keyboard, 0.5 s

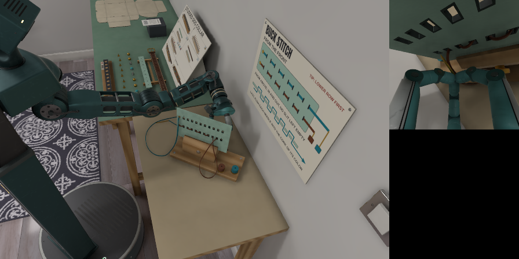R 145 786 672, 10 74 -67, -34 66 67, 1, tips 0 -7 137, 9 5 137, -8 4 137. Base. Camera 889, 3 74 67, 100 -4 0

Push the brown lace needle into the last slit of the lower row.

> a3 r11 s13 k1 x1
